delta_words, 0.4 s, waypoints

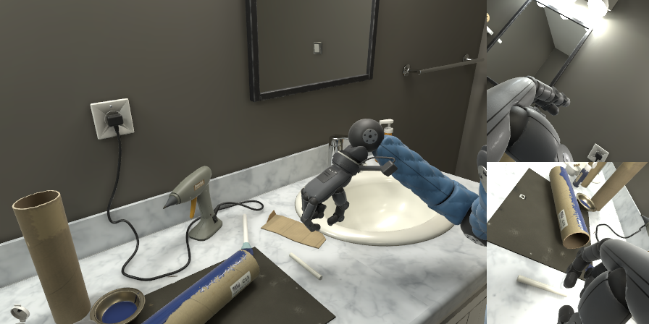R 154 426 645, 0 100 0, -96 0 -27, 11, tips 18 27 107, 26 65 109, 6 44 75, -13 40 67. L -141 114 126, 13 3 99, 89 43 -13, 96, tips 17 13 122, 29 -106 124, 6 -107 125, -18 -107 121. Camera 515, -2 37 93, 100 5 0

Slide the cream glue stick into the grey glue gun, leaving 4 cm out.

R left 26 down 41 near 22 open 1t500500500i500500500m500500500r500500500 L right 0
